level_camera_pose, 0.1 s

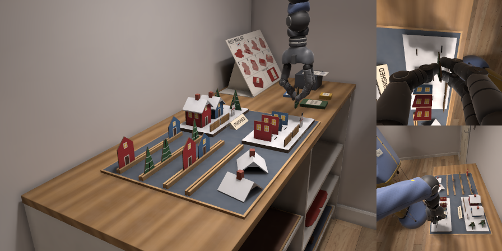R 383 389 1256, 5 100 -4, 84 -6 -54, 0, tips 0 -10 176, 15 9 177, -15 9 178. Base. Camera 513, -1 37 93, 100 4 0
R596597564505600496584494446000t500500500i500500500m500500500 B500500500

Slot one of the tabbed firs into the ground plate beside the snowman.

R601605567505600496584494446000t500523488i500482491m500481491
